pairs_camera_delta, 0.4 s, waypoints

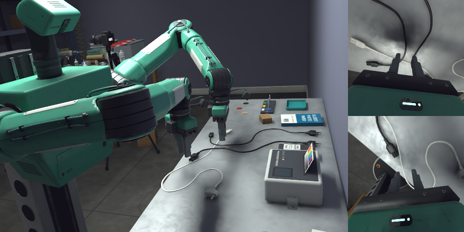R 32 115 1039, 11 94 32, 58 20 -79, 30. L 177 70 1162, 11 94 31, -24 33 -91, 30. Camera 498, -12 -94 -31

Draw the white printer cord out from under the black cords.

R: position x=-1 y=+10 z=+13 rotation rx=-0.2 ry=-2.3 rz=-1.1 | L: position x=+0 y=+0 z=+0
